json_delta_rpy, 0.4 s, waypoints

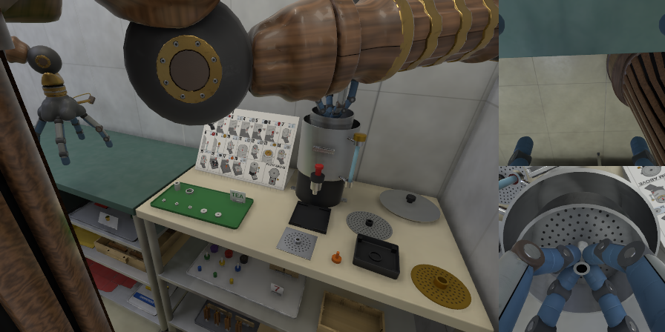R 711 -344 326, 7 -1 -100, 90 42 6, 11, tips 0 -15 178, 15 0 178, 0 15 179, -15 0 179. L 355 475 188, 1 0 -100, 68 -74 0, 195, tips 0 110 179, 110 0 179, 0 -110 179, -110 0 179. Base. Camera -147 -403 548, 82 34 -46, 39 -92 2

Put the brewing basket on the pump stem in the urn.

{"right": {"position": {"x": -1.1, "y": -0.6, "z": -13.2}, "rotation": {"roll": -0.2, "pitch": 1.3, "yaw": 0.0}, "grip": 0.00, "thumb": {"thumb_x": 0.0, "thumb_y": 14.7, "thumb_z": -8.9}, "index": {"index_x": -20.7, "index_y": -0.1, "index_z": -12.9}, "middle": {"middle_x": -0.8, "middle_y": -20.9, "middle_z": -13.0}, "ring": {"ring_x": 21.9, "ring_y": -0.9, "ring_z": -14.0}}, "left": {"position": {"x": -1.2, "y": -0.1, "z": 0.5}, "rotation": {"roll": 0.0, "pitch": -0.1, "yaw": 0.0}}, "base": {"forward": -0.1, "left": 0.0, "turn_left": 0.0}}
